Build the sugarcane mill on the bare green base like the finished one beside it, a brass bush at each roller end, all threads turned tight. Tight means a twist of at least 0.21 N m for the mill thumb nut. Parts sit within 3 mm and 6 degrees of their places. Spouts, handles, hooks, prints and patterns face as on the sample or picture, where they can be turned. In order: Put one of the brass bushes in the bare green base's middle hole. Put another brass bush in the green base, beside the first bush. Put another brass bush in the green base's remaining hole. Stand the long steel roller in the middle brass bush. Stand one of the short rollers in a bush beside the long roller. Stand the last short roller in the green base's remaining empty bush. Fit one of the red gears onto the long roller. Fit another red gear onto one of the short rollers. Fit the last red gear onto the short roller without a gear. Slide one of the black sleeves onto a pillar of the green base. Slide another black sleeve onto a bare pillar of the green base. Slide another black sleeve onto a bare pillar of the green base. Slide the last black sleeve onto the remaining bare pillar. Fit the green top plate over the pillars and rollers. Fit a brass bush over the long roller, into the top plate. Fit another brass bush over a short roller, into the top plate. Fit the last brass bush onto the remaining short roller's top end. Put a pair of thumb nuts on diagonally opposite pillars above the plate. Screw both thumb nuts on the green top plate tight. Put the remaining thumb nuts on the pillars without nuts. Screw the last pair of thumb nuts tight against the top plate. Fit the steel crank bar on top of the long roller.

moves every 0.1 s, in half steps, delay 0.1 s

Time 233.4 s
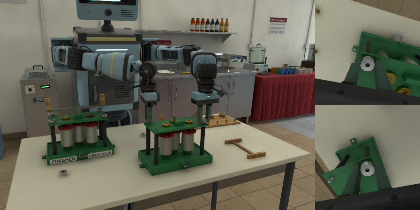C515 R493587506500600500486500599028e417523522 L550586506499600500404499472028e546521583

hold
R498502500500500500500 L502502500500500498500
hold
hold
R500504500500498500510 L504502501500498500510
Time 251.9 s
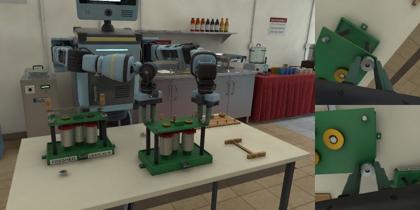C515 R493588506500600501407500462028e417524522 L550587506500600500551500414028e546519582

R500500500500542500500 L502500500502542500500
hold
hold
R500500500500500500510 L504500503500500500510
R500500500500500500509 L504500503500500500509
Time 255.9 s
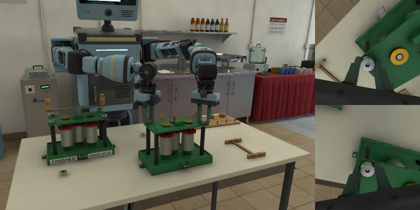C515 R493588506500600501577499564028e417526522 L550587506500600500426500567028e543513581

R500500498500610502500e502496500 L500500500500610500500
R500500498500612502500 L500500500500610500500
R500500498500612502500 L500500500500612500500
R498500498500610502500 L500500500500612500500
R498500498500610502500e502494502 L500500500500610500500
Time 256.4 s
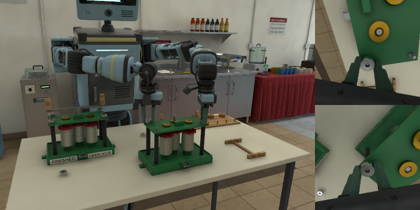C515 R493588506500600501594500466028e417526521 L550587506500600500521500598028e545516581

R498500498500612502500 L502500500500610500500
R498500500500612502500 L502500502500610500500
R498500500500612502500e502496502 L502500502502612500500
R498500500500612502500 L502500502502612500500
R498500500500612502500 L502500502500612500500
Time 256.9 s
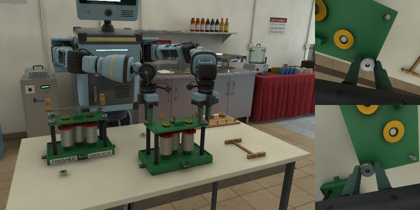C515 R493588506501600501518500402028e417525522 L550587506500600500595500531028e545518582

R498500500502610502500 L502500502500610500500
R498500500502610502500e502494500 L502500502500610500500
R498500500500612502500 L502500502502610500500e500500500
R498500500500612502500 L502500502502612500500
R498500500500612502500 L502500502500612500500
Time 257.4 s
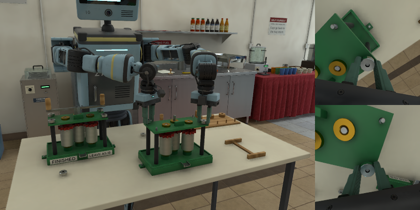C515 R493588506500600501424501435028e417524522 L550587506500600500575500434028e546519582

R498500500500612502500 L504500503500612500500
R498500500500610502500e502494502 L504500503502610500500
R500500500500612502500 L504500503502612500500
R500500500500612502500 L504500501502610500500
R500500500500602502500 L504500501502602500500
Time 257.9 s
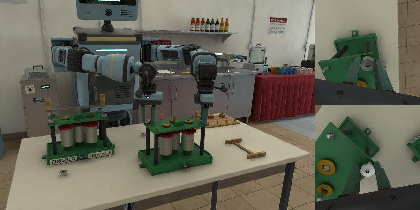C515 R493588506500600501406500534028e417524522 L550587506499600500479500402028e546520582

R500500500500564502500e502494500 L504500501500564498500
L504500501500524498500
hold
R500500500500500500500
hold
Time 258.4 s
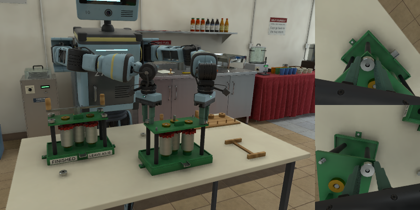C515 R492588506500600500426500567028e417523522 L550587506500600500443500418028e546521582

hold
R500500500500500500510 L504500501500498500510
R500500500500500500509 L504500501500498500509
hold
hold
R500500500500492500500 L498500500500494500500
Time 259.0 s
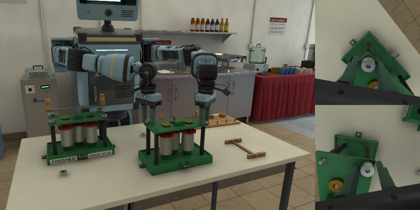C515 R493588506500600500426500567037e417523522 L551587506500600500444500417037e546521582

R500500500500456500500 L498500500500464500500
R500500500500418500500 L500500500500432498500
R500500500500400500500e502500502 L500500500500416498500e496490497
R500500500500398500500 L498500500500414500500
R500498500500396500500 L500498500500414500500
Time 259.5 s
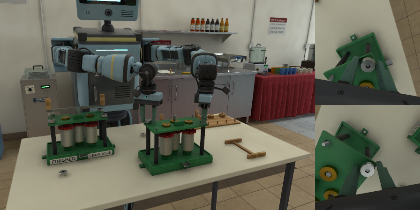C515 R493588506500600500401500512037e417524522 L551587506500600500491500400037e546519582

R500502500500396500500 L500502500500414500500
R500500500500396500500e500498500 L500502500500414500500
R500500500500396500500 L500500500498412500500
R500500500500398500500 L500498500498414500500
R500500500502396500500e500500500 L500500500500414500500
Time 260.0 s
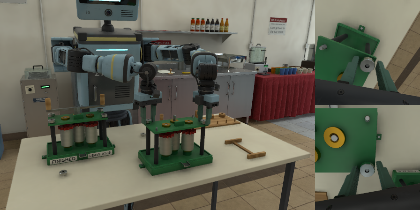C515 R492588506500600500435500424037e417525522 L550587506500600500567500426037e546519582

R500500500500396500500 L500500500500414500500
R500500500500396500500 L500500500500414500500e496490497
R500498500500396500500 L500498500500414500500
R500498500500396498500 L498498500500414500500
R500504500500396500500e500500498 L500504500500414500500
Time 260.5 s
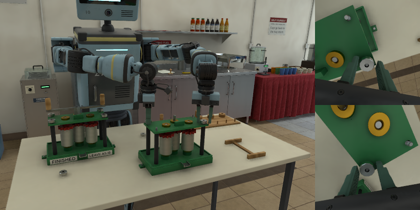C515 R493587506500600501527501404037e417526522 L550587506500600500600500498037e545517582

R500502500500404500500 L502500498500420498500
R502498500500440500500 L502498500500450498500
R500498500500480500500 L500498500500484500500
hold
R500502500500500500463 L500502500500500500463
